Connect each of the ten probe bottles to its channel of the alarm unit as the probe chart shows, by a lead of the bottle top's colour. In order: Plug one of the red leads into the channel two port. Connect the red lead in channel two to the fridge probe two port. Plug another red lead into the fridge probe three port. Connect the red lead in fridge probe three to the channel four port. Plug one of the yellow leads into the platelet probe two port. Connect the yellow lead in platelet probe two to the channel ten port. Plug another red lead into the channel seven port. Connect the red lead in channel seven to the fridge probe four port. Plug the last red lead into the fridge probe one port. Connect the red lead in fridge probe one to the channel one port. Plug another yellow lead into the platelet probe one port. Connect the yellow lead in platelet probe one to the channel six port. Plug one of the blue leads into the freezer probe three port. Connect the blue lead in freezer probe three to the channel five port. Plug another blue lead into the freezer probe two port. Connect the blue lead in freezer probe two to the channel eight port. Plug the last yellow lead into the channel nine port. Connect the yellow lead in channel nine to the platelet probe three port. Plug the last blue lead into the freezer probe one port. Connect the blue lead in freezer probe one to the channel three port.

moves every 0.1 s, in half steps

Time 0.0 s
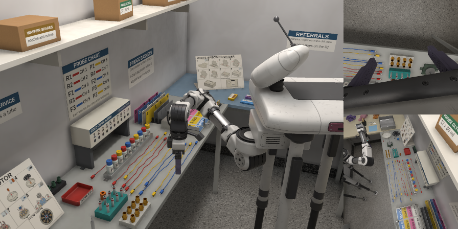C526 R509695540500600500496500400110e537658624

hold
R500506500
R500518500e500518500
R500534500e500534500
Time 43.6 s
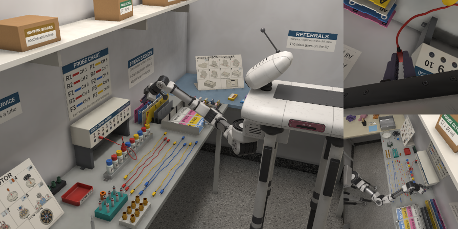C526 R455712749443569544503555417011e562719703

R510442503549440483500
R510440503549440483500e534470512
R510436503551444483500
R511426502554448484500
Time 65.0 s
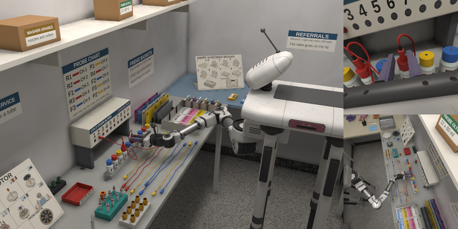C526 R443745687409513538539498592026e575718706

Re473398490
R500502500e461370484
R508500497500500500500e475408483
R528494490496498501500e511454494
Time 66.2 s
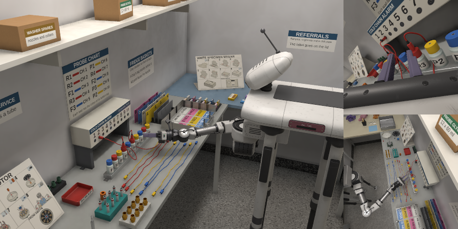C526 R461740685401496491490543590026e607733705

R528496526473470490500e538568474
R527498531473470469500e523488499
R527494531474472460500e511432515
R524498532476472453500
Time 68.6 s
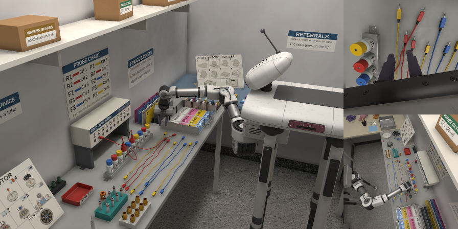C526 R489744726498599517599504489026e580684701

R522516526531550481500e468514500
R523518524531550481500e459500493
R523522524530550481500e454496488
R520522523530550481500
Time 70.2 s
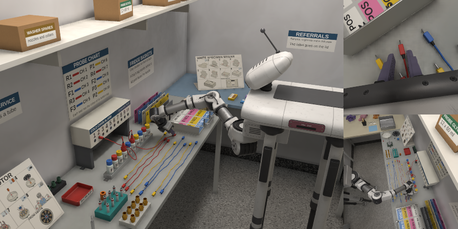C526 R503764740543578545572500431026e561691699

R524528519501488502500
R514528510
R508522504
R503512501
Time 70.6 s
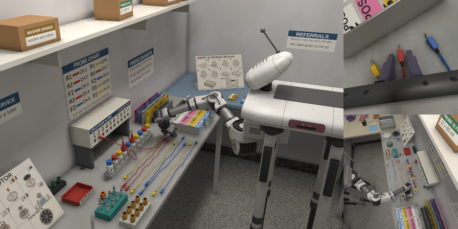C526 R506769742541578547575501433026e565692701

hold
hold
R500504500498500501474
hold
hold
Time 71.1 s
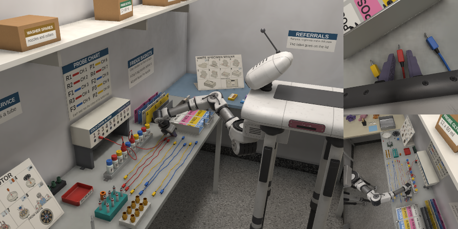C526 R506769742541579546575500433018e565692701

R501504502500500500500
hold
hold
R497490497
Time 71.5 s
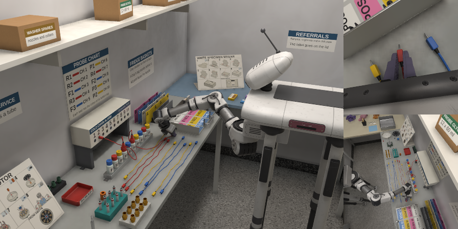C526 R506769742541578546575500433011e565692701

R493464492500498500500
R480432479500488500500
R465410465503468501500
R450406454504452501500e522454490
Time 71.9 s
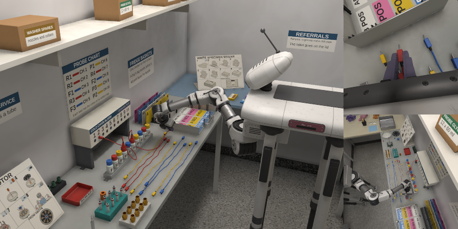C526 R500754736533578553584501447011e567684699

R440414449504444501500e523480499
R433424447504442501500e518494502
R426430445505440502500e512504504
R425434441505440502500e505504502
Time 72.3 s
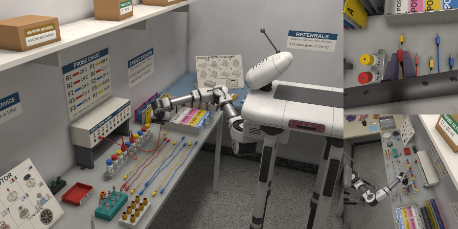C526 R485738724506576564599503488011e571682699

R422440440505440502500e499512504
R419444437505440502500e494508502
R417450435504440501500e488514502
R416452434504438501500e482522504
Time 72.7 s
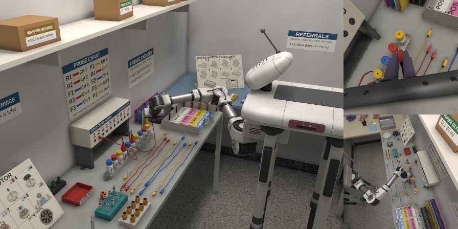C526 R470728712480574564596503527011e569684699

R418456433505440502500e484516501
R417462431505440502500
R416468427505440502500
R415476425505438502500
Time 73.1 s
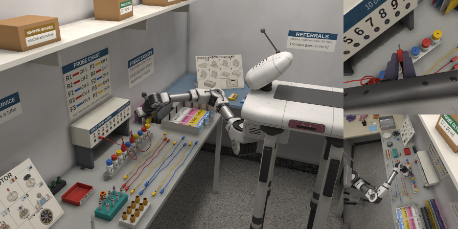C526 R452719697453572551575501566011e564686698

R415484423505438502500
R413496424503446503500
R415512423501458502500
R423532435501472502500
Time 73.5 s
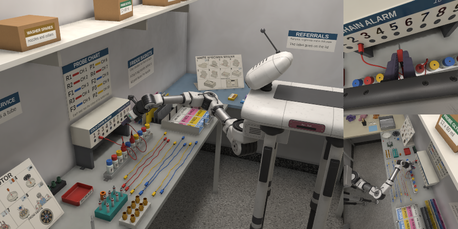C526 R431719679435570529541500591011e554690696

R436550454
R452556476500498500500
R465548495
R478530503
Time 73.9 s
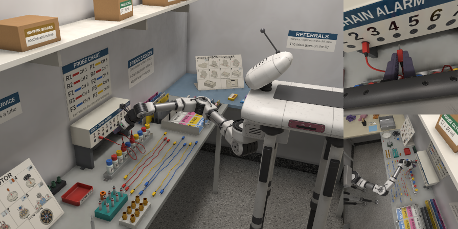C526 R421729675435570528539499592011e544696692

R491512503
hold
hold
hold
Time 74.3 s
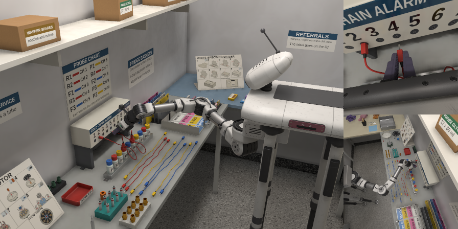C526 R421730675434570528539500592011e543697691

hold
hold
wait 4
R498500501
R494500502
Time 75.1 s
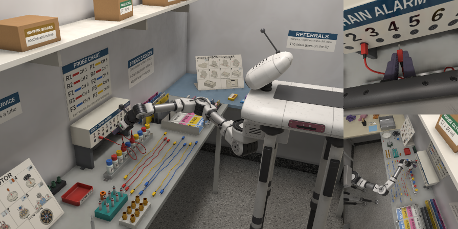C526 R421730675434570528539500592011e543697691

R491502503
R488500502
R488500502501498502500
R489500504
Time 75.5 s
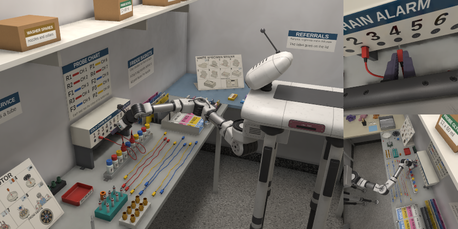C526 R418730676434570527538500593011e542697690

R491500503
R491500503
R489500504
R489500504
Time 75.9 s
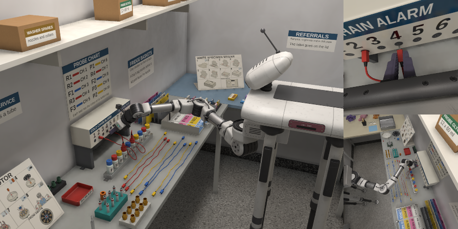C526 R416730676434570527538500593011e540698689

R489500504
R489500506
R489502504
R487502506
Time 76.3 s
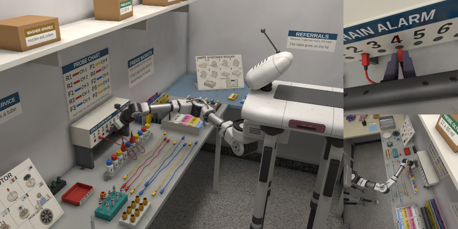C526 R414729677434570528538500592011e539698688

R487502506
R484502508
R482502508
R480502509
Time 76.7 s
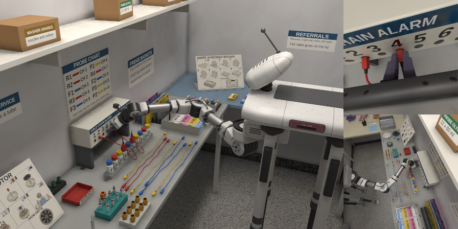C526 R413729678435571527538500592011e537698687

R481502506
R476502510
R498504501501500502500
R498504501
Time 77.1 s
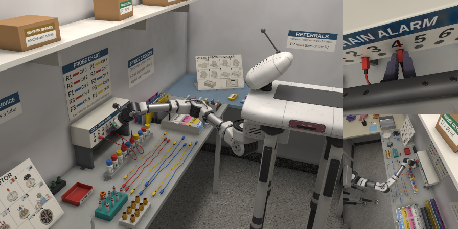C526 R412729678435570528538499592011e537698687

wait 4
R500502500
hold
hold
hold
R500502500500500500516
hold
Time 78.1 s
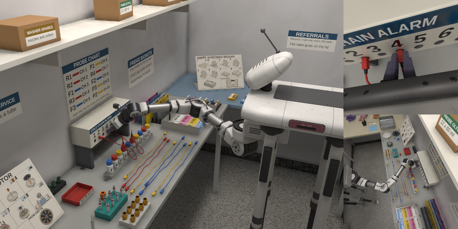C526 R412729678434570527538500592011e537698687

hold
hold
hold
hold
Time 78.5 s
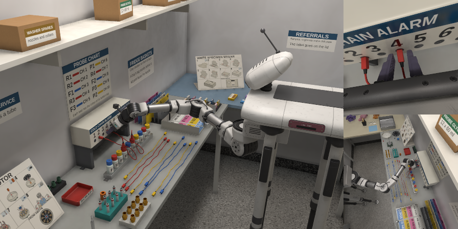C526 R412730678434570527538500592027e537698687

R504492499
R516474492498502501500
R533454485494506500500
R547440476481522494500
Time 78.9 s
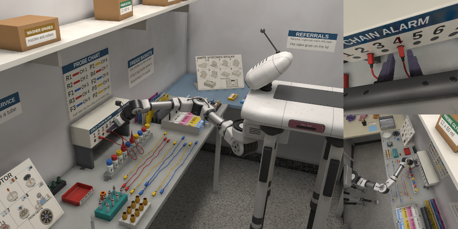C526 R417723676436571527542503591027e540695688

R550440466468536488500
R546454448461542486500
R539474436461544484500
R532494426461544484500
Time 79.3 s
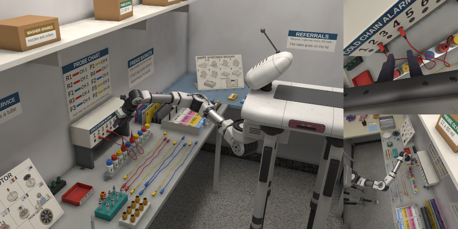C526 R427715664451584523568520570027e537688684

R525512420459544484500
R522526421459546484500
R521538425459546484500
R518548430459544484500
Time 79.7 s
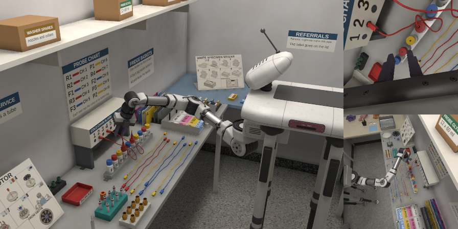C526 R431721647466594509589529535027e531690679

R519554437459544484500
R519560443459544484500
R520564447459544484500
R519568451459544484500
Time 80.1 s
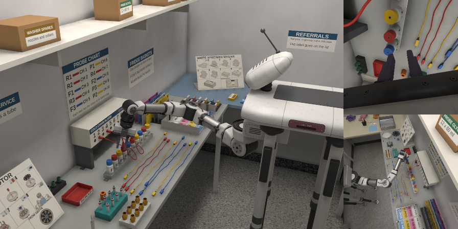C526 R435734635477597490597523496027e528699679

R517572456459544486500
R515574463459544486500
R515578470461542486500
R512582475468534488500
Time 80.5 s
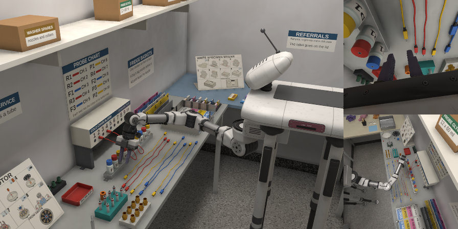C526 R439751627480593469592507461027e530714683

R508580480478524491500
R504566488488512496500
R502548495
R502526499
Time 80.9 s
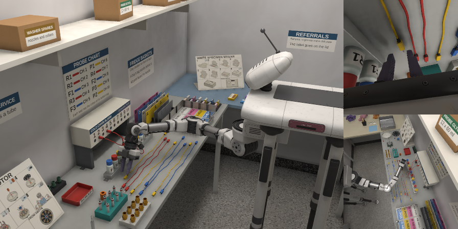C526 R440764625480591464588501453027e532724685

hold
hold
R500502500
R502516499
R504532501499502498500
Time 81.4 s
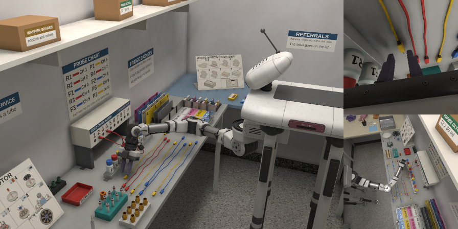C526 R440765625480591464588501453027e533725685

R504534501
R502526499
R500514500
hold
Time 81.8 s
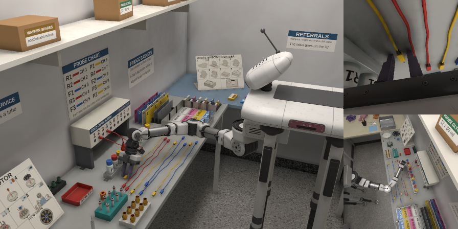C526 R440771625480591464588500452027e533728685

hold
R500502500500500500473
Re499508498
hold
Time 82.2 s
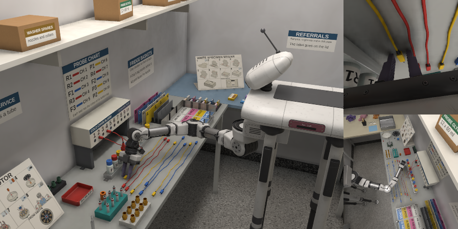C526 R440771625480591463588500452018e533728685

hold
hold
hold
R501488504503498501500
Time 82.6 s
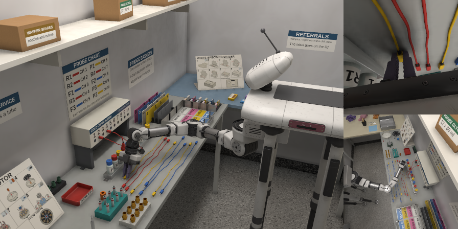C526 R440771625480591464588500453011e533729685

R504462511504496501500
R508438525516490503500
R515426537532478506500
R518428547544470510500
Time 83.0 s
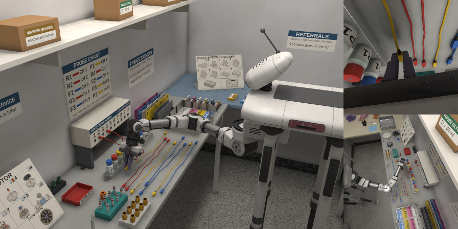C526 R443758631480595477593511464011e534719686

R523434554548468511500
R525442561548468511500
R524448566548468511500
R525454567550468510500
